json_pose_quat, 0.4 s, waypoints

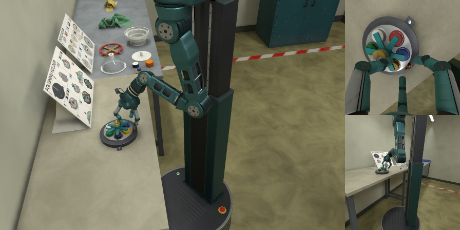R 219 -197 75, 16 -8 -98, -88 45 -17, 56, tips 0 -33 151, 33 19 152, -33 19 153. Base. Camera 761 757 1018, -50 -57 -65, -73 68 -4
{"arm": {"position": [0.219, -0.197, 0.075], "rotation": [0.045, -0.521, 0.849, -0.075], "gripper": 0.056, "thumb": [0.000, -0.033, 0.151], "index": [0.033, 0.019, 0.152], "middle": [-0.033, 0.019, 0.153]}, "base": [0.000, 0.000, 0.000]}

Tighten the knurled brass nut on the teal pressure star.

{"arm": {"position": [0.249, -0.187, 0.074], "rotation": [0.046, -0.524, 0.847, -0.074], "gripper": 0.060, "thumb": [0.000, -0.040, 0.153], "index": [0.032, 0.019, 0.152]}}
